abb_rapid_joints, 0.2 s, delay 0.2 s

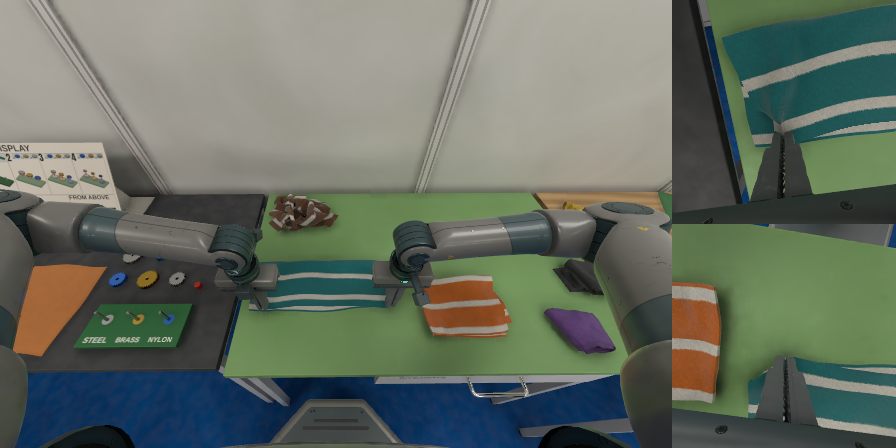R joints 71 39 -98 128 -115 83 91, 427 -147 827, 0 1 -100, -1 100 1, 3. L joints 78 45 -108 131 64 -76 90, 420 198 825, 1 0 -100, 1 -100 0, 3. Torso joints 744. Base. Head 0 48. Camera 134 0 1468, 67 0 -75, 0 -100 0
T_ROB_R: MoveAbsJ [70.5,38.9,-98.2,128.0,-115.0,83.3,91.2], vmax, fine, tool0;
T_ROB_R: g_MoveTo 3.0;
T_ROB_L: MoveAbsJ [77.5,45.4,-108.1,130.8,64.4,-75.8,90.5], vmax, fine, tool0;
T_ROB_L: g_MoveTo 3.0;
Set_torso [744.5];
Set_base [0.0,0.0,0.0];
Set_head [0.1,48.0];

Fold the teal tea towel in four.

T_ROB_R: MoveAbsJ [69.8,38.9,-98.5,128.0,-115.8,83.1,91.4], vmax, fine, tool0;
T_ROB_R: g_MoveTo 6.0;
T_ROB_L: MoveAbsJ [76.8,45.2,-108.3,130.6,63.6,-75.6,90.7], vmax, fine, tool0;
T_ROB_L: g_MoveTo 5.8;
Set_base [0.0,0.1,0.0];
